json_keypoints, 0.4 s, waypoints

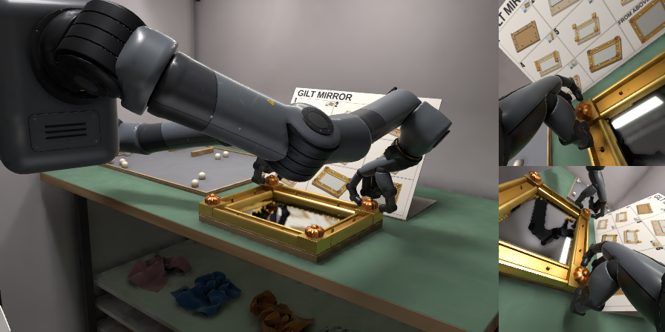R 659 -168 46, -1 1 -100, 2 100 1, 26, tips 17 17 108, 27 75 109, 6 44 75, -13 40 67. L 585 106 49, 1 0 -100, -96 -28 -1, 26, tips 17 -17 108, 27 -75 109, 6 -43 75, -13 -40 66. Base. Camera -112 -860 393, 53 81 -25, 84 -55 1
{"right": {"points": [660.4, -169.5, 165.8, 658.8, -190.7, 45.5, 659.7, -144.8, 46.1], "thumb": [17.1, 17.0, 107.8], "index": [26.5, 75.0, 109.2], "middle": [5.6, 43.7, 75.0], "ring": [-13.1, 40.4, 66.7]}, "left": {"points": [583.7, 106.1, 169.4, 563.0, 99.9, 49.2, 606.8, 112.9, 49.7], "thumb": [16.9, -17.1, 107.5], "index": [26.6, -75.3, 109.1], "middle": [5.6, -43.4, 74.7], "ring": [-13.1, -40.1, 66.4]}, "base": [0.0, 0.0, 0.000]}

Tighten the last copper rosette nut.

{"right": {"points": [660.2, -169.7, 165.8, 658.7, -186.7, 45.5, 659.6, -148.9, 46.1], "thumb": [17.6, 23.3, 106.4], "index": [26.3, 69.0, 107.1], "middle": [5.6, 43.7, 73.5], "ring": [-13.2, 40.4, 65.7]}, "left": {"points": [583.4, 106.8, 169.2, 566.4, 101.9, 49.1, 602.3, 112.2, 49.4], "thumb": [17.9, -23.8, 106.6], "index": [26.2, -68.5, 107.2], "middle": [5.6, -43.7, 73.9], "ring": [-13.4, -40.6, 65.5]}, "base": [0.0, 0.0, 0.001]}
